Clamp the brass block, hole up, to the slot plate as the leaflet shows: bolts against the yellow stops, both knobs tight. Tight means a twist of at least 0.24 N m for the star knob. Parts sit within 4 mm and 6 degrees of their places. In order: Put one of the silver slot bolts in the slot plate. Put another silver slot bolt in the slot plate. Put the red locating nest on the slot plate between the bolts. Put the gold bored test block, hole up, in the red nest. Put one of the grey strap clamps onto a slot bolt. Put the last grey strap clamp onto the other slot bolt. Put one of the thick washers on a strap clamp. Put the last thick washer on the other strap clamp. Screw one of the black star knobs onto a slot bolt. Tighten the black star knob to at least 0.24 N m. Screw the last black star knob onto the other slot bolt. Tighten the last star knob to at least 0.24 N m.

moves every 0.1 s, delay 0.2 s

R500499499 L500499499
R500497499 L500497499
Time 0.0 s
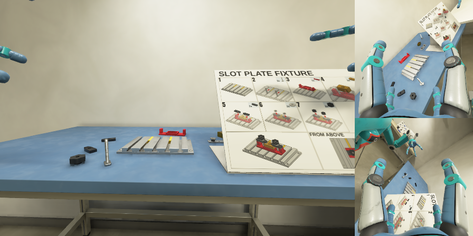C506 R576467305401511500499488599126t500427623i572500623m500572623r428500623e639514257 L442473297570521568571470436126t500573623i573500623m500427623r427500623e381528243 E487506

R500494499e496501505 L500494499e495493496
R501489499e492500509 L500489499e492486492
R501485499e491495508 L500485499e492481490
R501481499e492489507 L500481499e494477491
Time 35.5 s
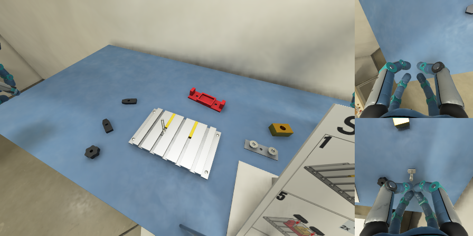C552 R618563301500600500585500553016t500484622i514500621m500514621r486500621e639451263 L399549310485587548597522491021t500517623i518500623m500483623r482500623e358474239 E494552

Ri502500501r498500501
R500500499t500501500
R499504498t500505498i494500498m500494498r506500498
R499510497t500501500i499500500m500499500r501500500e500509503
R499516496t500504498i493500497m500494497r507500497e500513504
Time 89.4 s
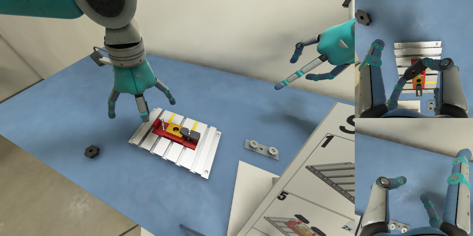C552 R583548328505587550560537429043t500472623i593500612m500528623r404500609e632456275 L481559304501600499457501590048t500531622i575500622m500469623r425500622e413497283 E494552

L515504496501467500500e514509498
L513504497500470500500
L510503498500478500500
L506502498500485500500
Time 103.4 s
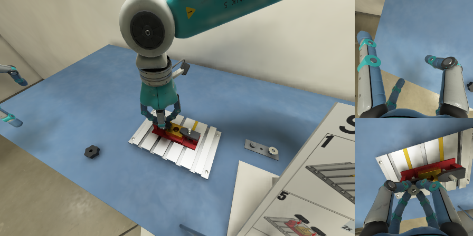C552 R489569300500600499510499401018t500484622i515500623m500515622r484500623e558490301 L399548309485587547583485554061t500537623i592500612m500463623r404500609e361460247 E494552

R500503499i492499496r507499497
Ri492499496r507499497
R500498499t500505498i492499497r508499497
Ri492499497r508499497
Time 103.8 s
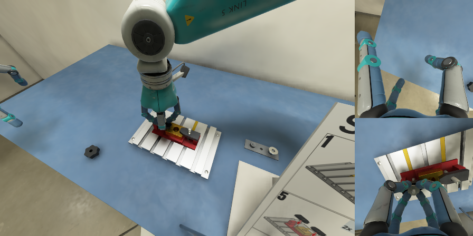C552 R489571300500600499510499401017t500484622i514500622m500515622r484500622e558491301 L399548309485587548583485554061t500537623i592500612m500463623r404500609e361460247 E494552

Ri492499497r508499497
Ri492499496r508499496
Ri492499496r508499496
Ri492499496r508499496
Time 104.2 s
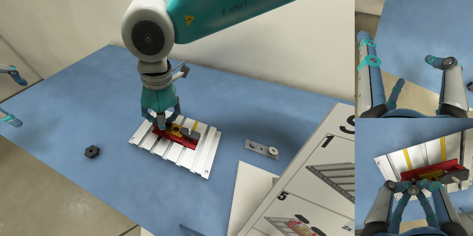C552 R489571300500600499510499401017t500485623i515500623m500515622r484500623e558491301 L399548309485587547583485554061t500537623i592500612m500463623r404500609e361460247 E494552

Rt500503498i493499497m500495498r506499497
Rt500501499i497500499m500498499r502500499
Rt500499500i501500500m500501500r499500500
Rt500498500i502500500m500502500r498500500
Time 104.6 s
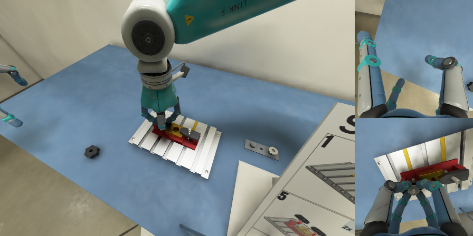C552 R489571300500600499510499401018t500484622i515500623m500516622r484500622e558491301 L399548309485587547583485554061t500537623i592500612m500463623r404500609e361460247 E494552

Rt500497500i504500500m500503500r497500500
Rt500497500i504500500m500504500r497500500
Rt500497500i504500500m500503500
Ri503500500
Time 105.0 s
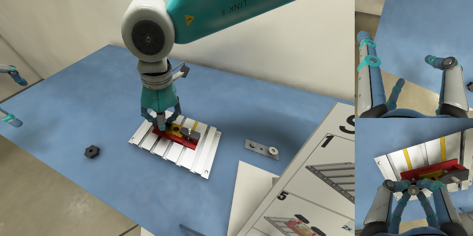C552 R489571300500600499510499401023t500482622i517500623m500518622r481500623e558491301 L399548309485587547583485554061t500537623i592500612m500463623r404500609e361460247 E494552

hold
Ri502500500m500501500r499500500
Rt500499500
R500499499
hold
R500498499t500500501m500501501
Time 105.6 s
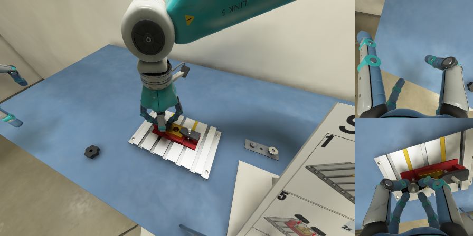C552 R489571300500600499510499401029t500479622i521500623m500521623r479500623e558491301 L399548309485587547583485554061t500537623i592500612m500463623r404500609e361460247 E494552

R500492499
R501485500501500501500t500498500i502500500m500503500r497500500
R506476507507500505500m500502500
R514471514515500511500t500498500
R525473520522500516500
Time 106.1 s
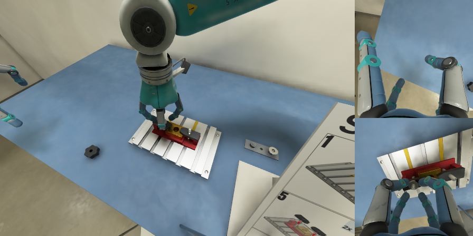C552 R490565302497600503510504401032t500477623i523500623m500523623r477500623e561487302 L399548309485587547583485554061t500537623i592500612m500463623r404500609e361460247 E494552

R536481520525500517500
R546488512521500513500
R552494502514500506500
R553500493507500500500e550496487
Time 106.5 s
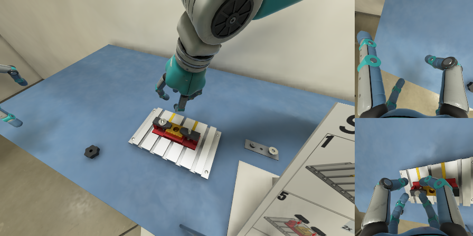C552 R504557310475591534505536407034t500476623i523500623m500523623r476500623e585483303 L399548309485587547583485554061t500537623i592500612m500463623r404500609e361460247 E494552

R553505487501501496500e540493487
R551509483496501494500e536493486
R550512480492501493500e533493485
R548514478490500493500e529490486
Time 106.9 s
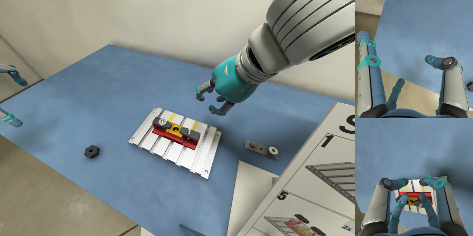C552 R526558306478590538506540408034t500476623i523500623m500523623r476500623e604481297 L399548309485587547583485554061t500537623i592500612m500463623r404500609e361460247 E494552

R547515477488500492500
R546516476487500492500
R545517475486500492500
R542517476486500493500e516491489
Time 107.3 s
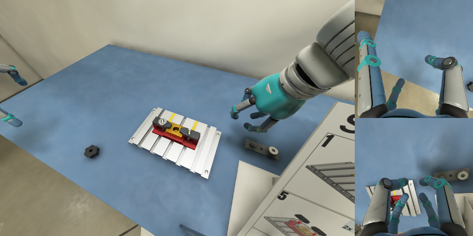C552 R547565296489597522509523403034t500476623i523500623m500523623r476500623e616477290 L399548309485587547583485554061t500537623i592500612m500463623r404500609e361460247 E494552

R539516478486500493500
R529512483489500494500
R520508488493501496500
R510503494496500498500
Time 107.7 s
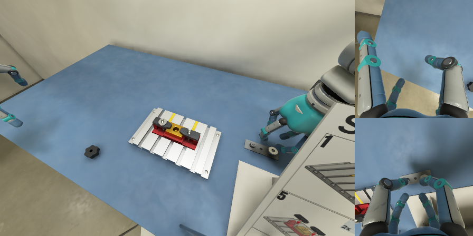C552 R563573287499600503511503401034t500476623i523500623m500523623r476500623e622474286 L399548309485587547583485554061t500537623i592500612m500463623r404500609e361460247 E494552

hold
R500499500
hold
Rt500501500i499500500m500499500r501500500
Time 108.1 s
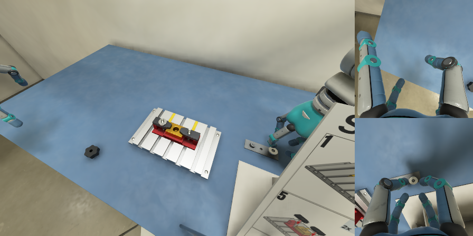C552 R566574285500600499511499401034t500476623i523500623m500523623r476500623e623474285 L399548309485587547583485554061t500537623i592500612m500463623r404500609e361460247 E494552

R500503499t500504499i496500499m500495499r504500499
R499509499t500501500i499500500m500499500r501500500
R499515499
R499520499501501500500
R499518498e494514502
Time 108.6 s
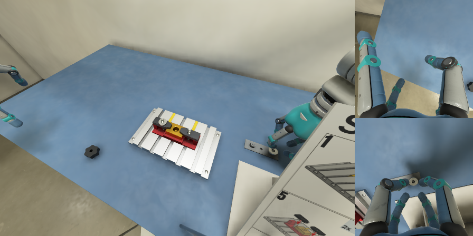C552 R566577285500600499511499401029t500478623i521500622m500521623r478500622e622477286 L399548309485587548583485554061t500537623i592500612m500463623r404500609e361460247 E494552

R500513499
R500506500
hold
hold
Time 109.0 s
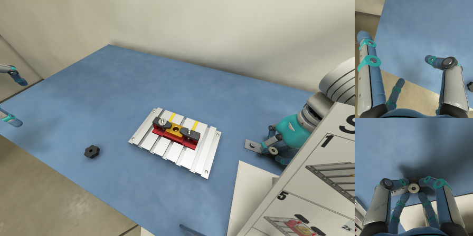C552 R565584285500600500510500401031t500478623i522500623m500522623r477500623e620482286 L399548309485587547583485554061t500537623i592500612m500463623r404500609e361460247 E494552

Rt500505500i493500500m500495500r506500500
R500499499i491500500r510500500
Rt500505500i496500500m500495500
Rt500505500i495500500m500495500r505500500
Rt500505500i499500500m500495500r499500500
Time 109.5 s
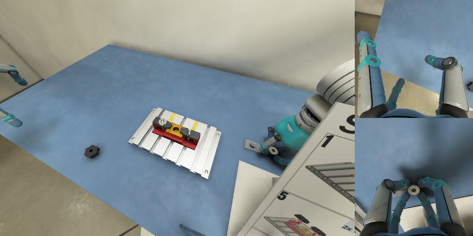C552 R565584285500600500510500401023t500482623i517500623m500519623r483500623e620482286 L399548309485587548583485554061t500537623i592500612m500463623r404500609e361460247 E494552

Rt500502499i495500498m500497498r504500498
Rt500504497i492500496m500494496r509500496
Rt500503498i493500497m500495497r508500497
Ri494500497m500496498r506500497
